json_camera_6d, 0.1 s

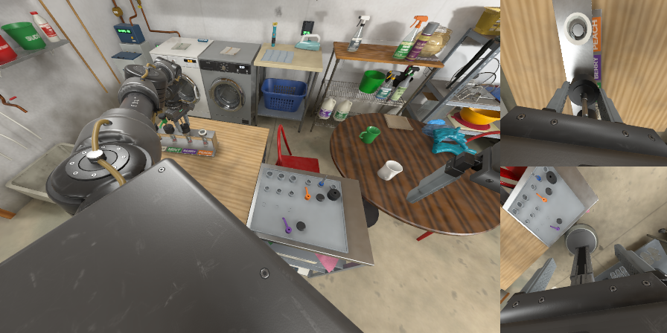R 303 76 234, 0 60 80, 75 53 -40, 110. L -351 -211 885, 0 60 80, -43 72 -54, 51. Base. Head 42 53. Camera 1591, 0 -60 -80
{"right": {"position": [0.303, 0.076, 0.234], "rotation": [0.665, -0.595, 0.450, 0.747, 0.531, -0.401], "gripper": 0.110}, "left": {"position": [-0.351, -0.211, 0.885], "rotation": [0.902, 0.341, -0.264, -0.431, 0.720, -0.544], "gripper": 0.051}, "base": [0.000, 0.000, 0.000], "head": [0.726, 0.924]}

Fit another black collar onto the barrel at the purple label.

{"right": {"position": [0.303, 0.076, 0.234], "rotation": [0.665, -0.596, 0.450, 0.747, 0.531, -0.401], "gripper": 0.110}, "left": {"position": [-0.351, -0.208, 0.888], "rotation": [0.835, 0.437, -0.334, -0.550, 0.668, -0.501], "gripper": 0.045}, "base": [0.000, 0.000, 0.000], "head": [0.726, 0.924]}
